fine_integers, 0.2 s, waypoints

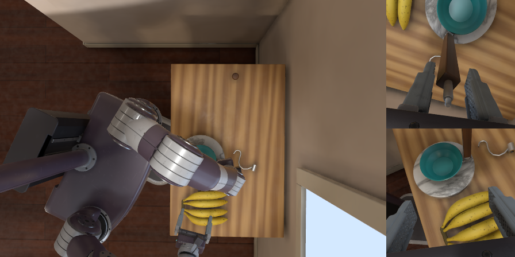R 367 -52 1032, -14 67 -73, 98 19 -2, 94. L 378 153 1085, -2 0 -100, -57 82 1, 40. Base. Camera 245 255 2172, -2 -2 -100, 90 43 -3
36693,-5198,103219,-15884,-19125,-6082,9400,37782,15285,108538,9352,-29824,-111,4031,0,0,0

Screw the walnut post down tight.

36689,-5197,103221,-15890,-19134,-6075,9400,37741,15211,108550,15652,-27079,-140,4031,-16,-4,0
